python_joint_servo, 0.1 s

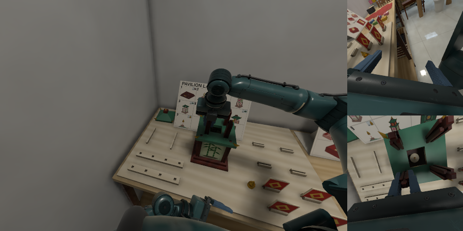R joints 82 57 -78 115 74 -97 87, 458 -266 241, 22 -13 -97, -52 -85 0, 18. L joints 13 7 -66 97 73 -58 77, 163 -194 59, -44 -81 -39, -60 58 -55, 110. Torso joints 430. Base. Camera 112 -22 591, 76 -20 -62, -26 -97 0
right.servo_j([1.436, 0.994, -1.354, 2.003, 1.284, -1.684, 1.514])
right.gripper.move(0.018)
left.servo_j([0.231, 0.119, -1.144, 1.696, 1.277, -1.018, 1.347])
left.gripper.move(0.110)
torso.move(0.430)
base.move(0.000, 0.000, 0.000)

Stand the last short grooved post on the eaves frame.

right.servo_j([1.434, 0.994, -1.355, 2.004, 1.282, -1.683, 1.515])
right.gripper.move(0.029)
